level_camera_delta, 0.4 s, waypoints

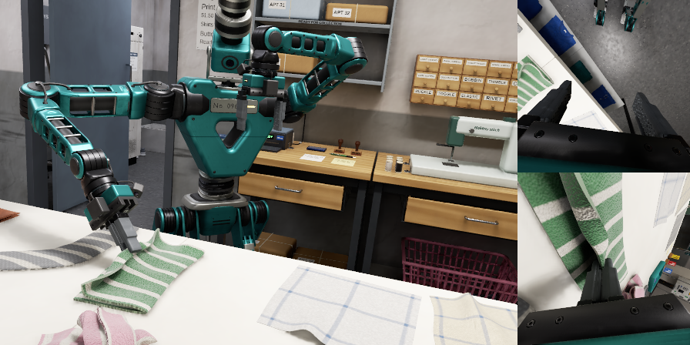R -222 372 823, 57 67 -47, 68 -71 -18, 5. L 15 144 1113, 0 100 0, 88 0 47, 94. Camera 415, 2 23 97, 100 -9 0

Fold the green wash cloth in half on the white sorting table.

R496504501500500500501 L500500500
